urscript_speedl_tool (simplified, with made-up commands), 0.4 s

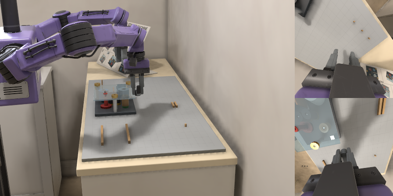R -47 455 1441, 2 100 -3, 100 -2 9, 20. L -134 430 1856, 0 100 0, -62 0 79, 39. Base. Camera 574, -1 32 95, 100 2 0

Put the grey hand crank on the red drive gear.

right: speedl(in_tool([0.153, -0.208, -0.055, 0.01, -0.03, 0.03]), a=5)
right: rq_move(223)
left: speedl(in_tool([0.000, 0.000, 0.000, 0.00, 0.00, 0.00]), a=5)
left: rq_move(150)
set_base([0.000, 0.000, 0.000])
